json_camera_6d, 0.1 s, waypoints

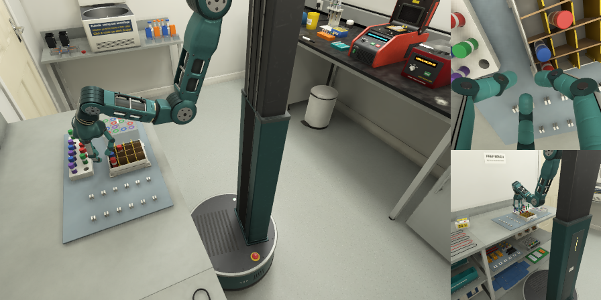R -436 15 909, 1 75 66, 91 27 -31, 26, tips 0 -21 152, 18 11 152, -18 11 153. Base. Camera 705, 0 -76 -65
{"arm": {"position": [-0.436, 0.015, 0.909], "rotation": [0.409, -0.603, 0.685, 0.912, 0.266, -0.311], "gripper": 0.026, "thumb": [0.000, -0.021, 0.152], "index": [0.018, 0.011, 0.152], "middle": [-0.018, 0.011, 0.153]}, "base": [0.000, 0.000, 0.000]}

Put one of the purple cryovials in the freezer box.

{"arm": {"position": [-0.517, 0.026, 0.898], "rotation": [0.408, -0.605, 0.684, 0.913, 0.265, -0.310], "gripper": 0.025, "thumb": [0.000, -0.020, 0.152], "index": [0.019, 0.010, 0.152], "middle": [-0.019, 0.011, 0.153]}, "base": [0.000, 0.000, -0.001]}
